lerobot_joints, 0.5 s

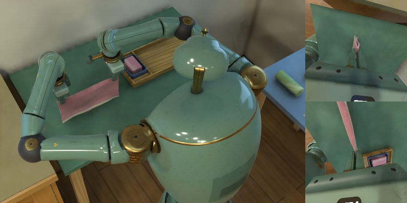R joints 119 -11 -87 72 140 -117 35, 467 122 1004, 7 -2 -100, 100 -4 7, 4. L joints 111 67 -79 110 146 -131 0, 473 345 1003, 4 0 -100, 100 -4 4, 6. Torso joints 223. Base. Camera -469 564 2169, 51 -34 -79, -55 -84 1
{"right_j1.pos": 118.7, "right_j2.pos": -10.7, "right_j3.pos": -87.2, "right_j4.pos": 72.1, "right_j5.pos": 139.6, "right_j6.pos": -117.1, "right_j7.pos": 35.0, "right_grip.pos": 4, "left_j1.pos": 111.1, "left_j2.pos": 67.3, "left_j3.pos": -78.7, "left_j4.pos": 110.4, "left_j5.pos": 145.8, "left_j6.pos": -131.5, "left_j7.pos": -0.2, "left_grip.pos": 5, "t1.pos": 223.3, "forward.pos": 0.0, "left.pos": 0.0, "turn_left.pos": 0.0}

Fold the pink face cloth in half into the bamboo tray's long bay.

{"right_j1.pos": 123.7, "right_j2.pos": 2.0, "right_j3.pos": -86.3, "right_j4.pos": 83.6, "right_j5.pos": 140.3, "right_j6.pos": -119.4, "right_j7.pos": 35.2, "right_grip.pos": 0, "left_j1.pos": 117.0, "left_j2.pos": 56.1, "left_j3.pos": -78.5, "left_j4.pos": 109.2, "left_j5.pos": 145.6, "left_j6.pos": -130.2, "left_j7.pos": 9.6, "left_grip.pos": 6, "t1.pos": 223.1, "forward.pos": 0.1, "left.pos": -0.1, "turn_left.pos": 0.0}
